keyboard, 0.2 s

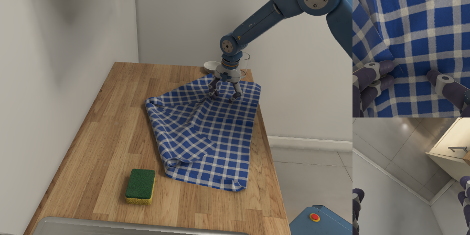R 533 419 1384, -4 100 -6, -79 -7 -61, 126, tips 0 -75 146, 12 74 147, -12 74 147. L 192 628 974, -2 99 14, 88 8 -47, 44, tips 0 30 144, 12 -31 147, -12 -31 146. Camera 646, 1 60 80, 100 -2 0

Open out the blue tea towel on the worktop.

L> d2 s1 z31 thumb 0 6 0 middle 0 -2 0
